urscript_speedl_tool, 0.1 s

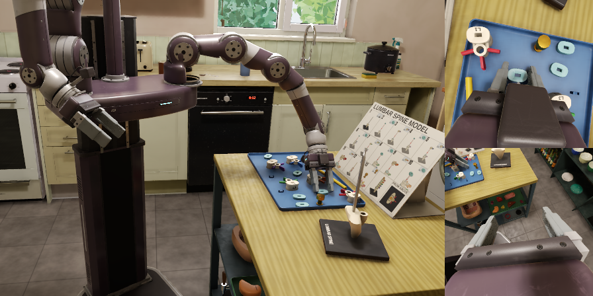R -256 324 883, 77 62 -14, -7 -13 -99, 94. L 378 603 1192, 11 78 -62, -99 0 -17, 43. Base. Camera 627, 2 36 93, 100 -4 0

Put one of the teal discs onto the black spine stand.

speedl(in_tool([0.000, 0.000, 0.000, 0.00, 0.00, 0.00]), a=5) # right
rq_move(0) # right
speedl(in_tool([0.042, -0.003, -0.055, 0.00, 0.00, 0.00]), a=5) # left
rq_move(165) # left
set_base([0.000, 0.000, 0.00])
